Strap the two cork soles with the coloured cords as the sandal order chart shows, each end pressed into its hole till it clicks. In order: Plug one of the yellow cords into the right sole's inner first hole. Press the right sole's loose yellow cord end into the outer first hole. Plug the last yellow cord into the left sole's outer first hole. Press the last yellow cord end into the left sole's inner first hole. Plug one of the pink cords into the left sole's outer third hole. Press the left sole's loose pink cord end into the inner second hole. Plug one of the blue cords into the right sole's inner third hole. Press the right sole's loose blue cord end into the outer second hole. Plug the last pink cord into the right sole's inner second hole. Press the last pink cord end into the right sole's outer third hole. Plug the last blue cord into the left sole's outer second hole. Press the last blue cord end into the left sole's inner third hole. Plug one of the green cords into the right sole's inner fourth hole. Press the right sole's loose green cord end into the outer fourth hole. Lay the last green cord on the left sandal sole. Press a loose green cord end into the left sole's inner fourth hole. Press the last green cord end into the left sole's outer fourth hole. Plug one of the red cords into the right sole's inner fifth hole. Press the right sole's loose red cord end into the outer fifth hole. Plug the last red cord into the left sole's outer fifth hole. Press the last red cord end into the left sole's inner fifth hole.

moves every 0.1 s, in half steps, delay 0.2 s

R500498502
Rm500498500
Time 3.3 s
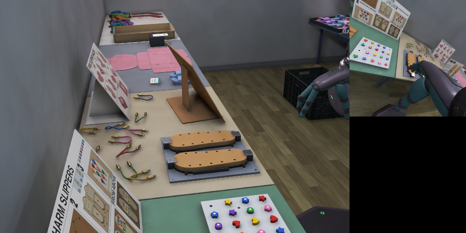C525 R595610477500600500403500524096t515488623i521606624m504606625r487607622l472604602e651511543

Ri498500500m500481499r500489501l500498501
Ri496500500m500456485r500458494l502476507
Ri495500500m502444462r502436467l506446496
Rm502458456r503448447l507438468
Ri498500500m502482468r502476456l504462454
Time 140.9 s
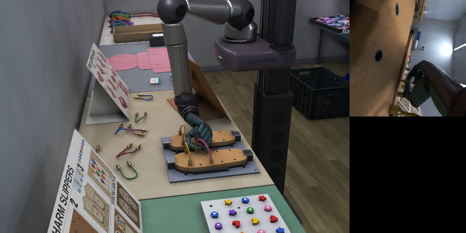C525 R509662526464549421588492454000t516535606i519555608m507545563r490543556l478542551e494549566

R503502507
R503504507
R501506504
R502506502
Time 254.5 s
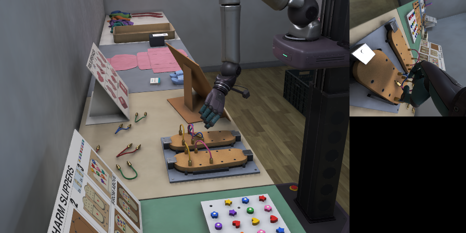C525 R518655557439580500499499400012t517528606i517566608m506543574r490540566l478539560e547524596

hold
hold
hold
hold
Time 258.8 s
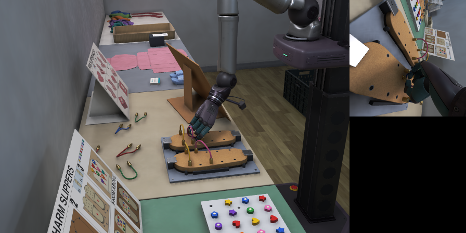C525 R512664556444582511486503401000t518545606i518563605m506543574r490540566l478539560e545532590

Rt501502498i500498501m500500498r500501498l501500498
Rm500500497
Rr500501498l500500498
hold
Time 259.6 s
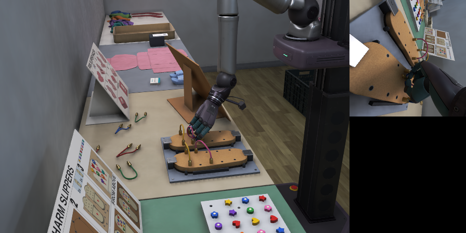C525 R511664556443582511486503401000t518546604i518562604m506544571r490541563l479539557e545532590

R495486521r500500499
R497480522t500501500i500498501m500500499l500501499
R501478521501500504500t499499502i499502502m500500504r500499503l500500503
R513482522499494512500t501503499i501495499m500500502r500499502l500500502
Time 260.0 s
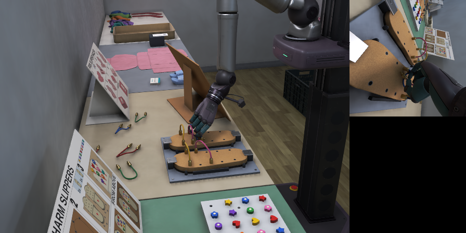C525 R511662558444582512485505401000t518547604i518563606m506543570r490541563l479539557e545530593

R526490522497488522500t499500502i500497501m500500504r500499503l500499503
R534504520496482528500
R532512513494484525500i500496501
R521510509496488518500i501495500
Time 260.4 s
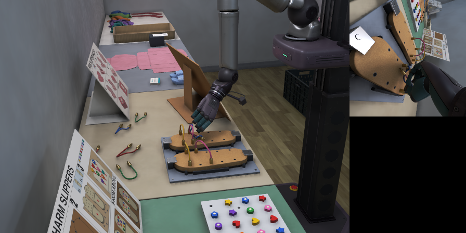C525 R513660561437577509489503401000t518547605i518561607m506543574r490540565l478539559e545529593

Rt500496500
Ri501494500
Ri500494499
Ri500494499
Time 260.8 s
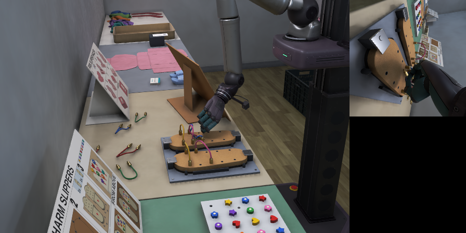C525 R516661562430571503495500400000t517544607i519557608m506543575r491540566l478539560e543534592

R507490497500504500500t500487500i499510499
R517474488499514498500t500486501i499512499
R520470476497522495500
R514482464497526493500t500495500
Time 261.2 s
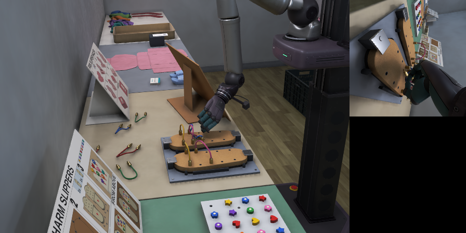C525 R516660562430571504494500400000t517537607i518558608m506543575r491540566l478539560e543534592

R506492458497528493500t500498499
R506492458499528494500
R508488467499524496500
R508490481
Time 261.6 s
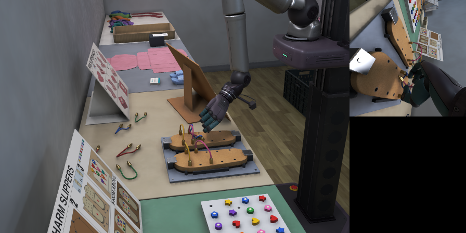C525 R518657555434574515477499403012t517528607i518566608m506543575r491540566l478539560e548530585

hold
hold
hold
R494502507490494506500
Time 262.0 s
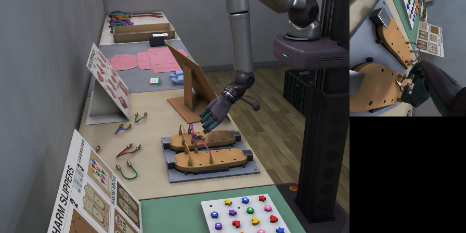C525 R519656553436575519471499404012t517528606i518566608m506543575r491540566l478539560e549529582

R487504511483488512500
R480506516476482517500
R480506516473480518500
R480506516473480518500
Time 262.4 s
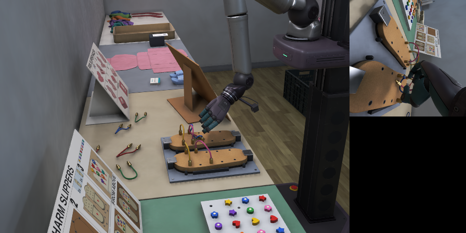C525 R517657553433573512475493403012t517528606i518566608m506543575r491540566l478539560e547531584

R482506516476482517500
R487504511481486512500
hold
hold
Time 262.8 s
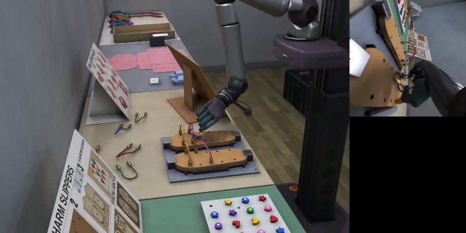C525 R514658555425566494487477403012t517528606i518566608m506543575r491540566l478539560e541540591

hold
hold
R493508503t500501500i500499500
R487516503
R483522502
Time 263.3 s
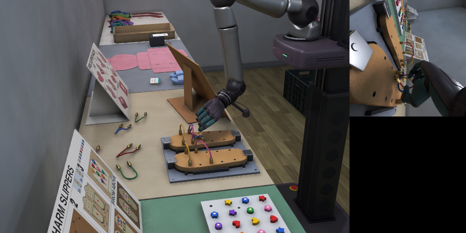C525 R513658555424565490490474404012t517528606i518566608m506543575r491540566l478539560e540543593

R484520500
R485518501
R487514501
R491510502
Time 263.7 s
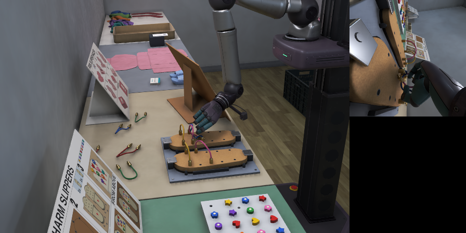C525 R510661555424565490490474404011t517529607i518565608m506543575r491540566l478539560e539546593

R494508501
hold
hold
hold
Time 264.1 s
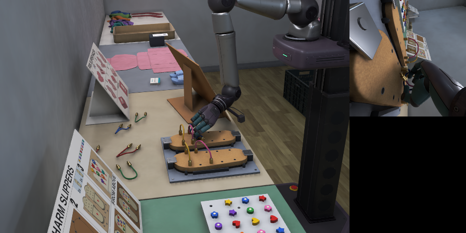C525 R508663555424565490490474404011t517529607i518565608m506543575r491540566l478539560e539548593

Rt500504500i500495500
hold
Rt500504500i500495500
Rt500503500i500495500
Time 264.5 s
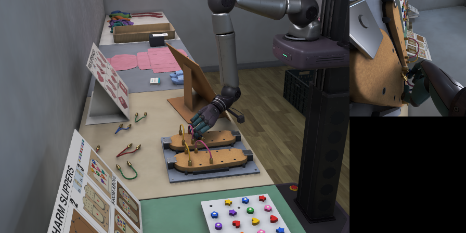C525 R508664555424565490490474404008t517530607i518563608m506543575r491540566l478539560e539548593

Ri501495500
Rt500502500i501495500
Rt500502500i501495500
Rt500503500i500495500
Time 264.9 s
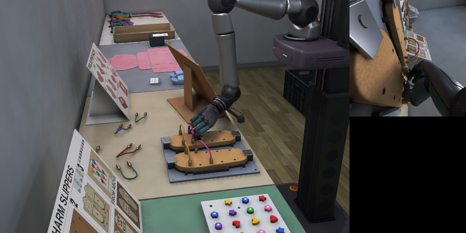C525 R508664555424565490490474404001t517534607i519557608m506543575r491540566l478539560e539548593

Rt500503500i500495499
Rt500503500i500495499
Rt500504499i501495498
Rt500505499i500499499
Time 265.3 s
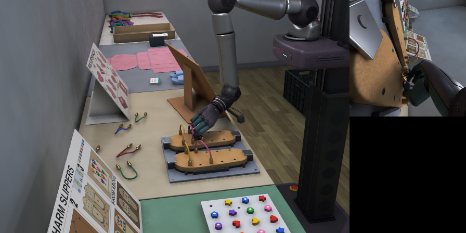C525 R508664555424565490490474404000t517536607i519553609m506543575r491540566l478539560e539548593

Rt500503499
Rt501507496i502492496m500500498r500501499l501501499
Rt502512492i503486491m500500497r500500497l501500497
Rt503517488i504482487m500500497
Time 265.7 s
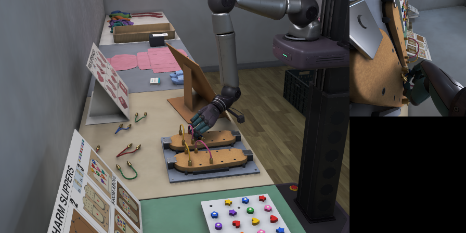C525 R508664555424565490490474404000t517538607i519554609m506543575r490540566l478539560e539548593

Rm500500497r500500497l501500497
Rm500500497r500500497l501500497
Rm500500497
Rm500500497r499500497l500500498
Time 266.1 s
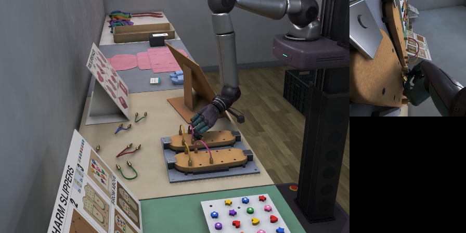C525 R508664555424565490490474404000t517538607i519552608m507543571r491540562l479539556e539548593

Rm500500497r499500497l500500498
Rm500500497
Rm500500497r500501498l500501498
R501494502m500500497
R501488502m500501498
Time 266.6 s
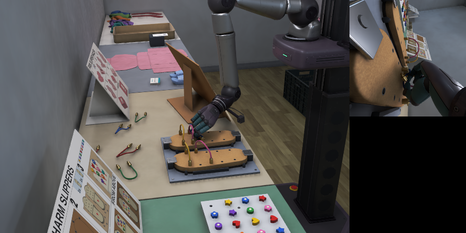C525 R508664555424565490490474404000t517538607i519552608m507544566r490539559l479539553e539548593

R503482503m500501498r500501499l500501499
R505476503m500501499r500501499
R506478508506498508500l500501499
R506482512516496518500r500501499l500501499
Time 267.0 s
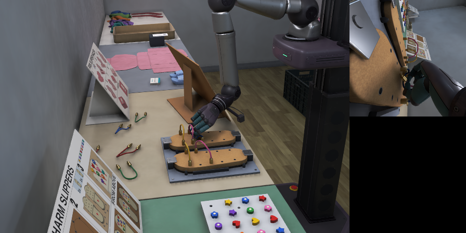C525 R508662555424565490490474404000t517538607i519552608m507544563r490541557l479540552e539547593

R507488516524494528500r499501499
R509492516530494531500r499502499
R508494518531494534500
R508494518531494534500e513514462
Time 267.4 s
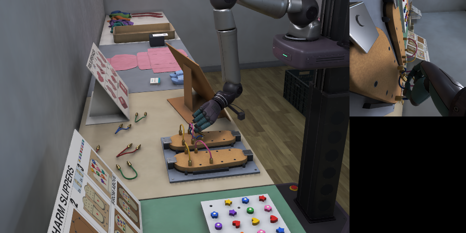C525 R509659557418557494495482402000t517538607i519552608m507545563r490542556l478542551e541545589

R508494520531494536500e510518465
R506494520531494536500
R506494518531492534500
R508496518531492534500
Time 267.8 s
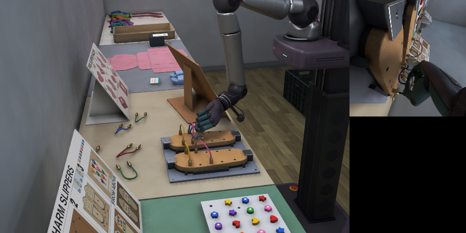C525 R509657560408540500500500400000t517538606i519552608m507545563r490543556l478542551e543547582

R507494516526494529500
hold
R503498507
R501498502501500502500
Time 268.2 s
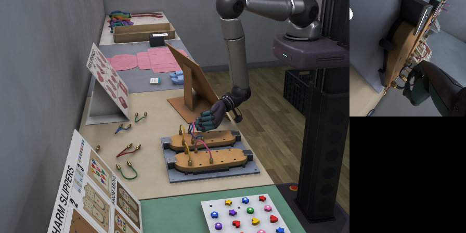C525 R510656562403523501503517401000t517538606i519552608m507545563r490543556l478542551e545551577

hold
hold
R492502506
R485506511
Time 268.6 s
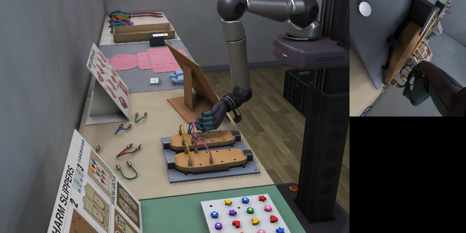C525 R510656563402521501503519402000t517538606i519552608m507545563r490543556l478542551e545551576

R481508512
R483508510
R490508508
hold
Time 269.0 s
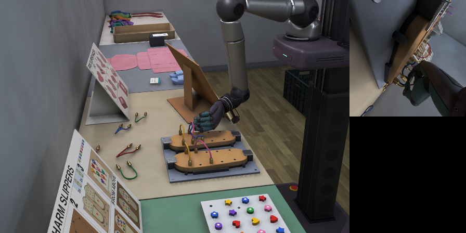C525 R508657564402521501503519402000t517538606i519552608m507545563r490543556l478542551e545552577

R499504504
hold
hold
hold
